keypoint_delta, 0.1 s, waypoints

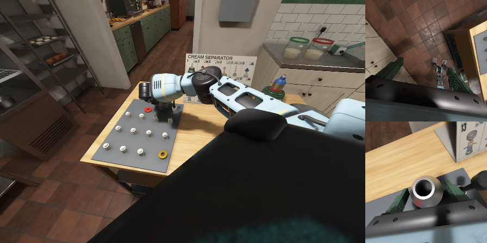R -126 487 622, 22 74 64, 95 -1 -32, 90. L -569 220 -40, 0 100 0, 77 0 64, 110. Base. Head -40 48. Camera 1380, 0 74 67, 100 0 0

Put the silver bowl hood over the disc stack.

R500510500500499499500500499 L500500500499500500499500500 B500500500 E501500
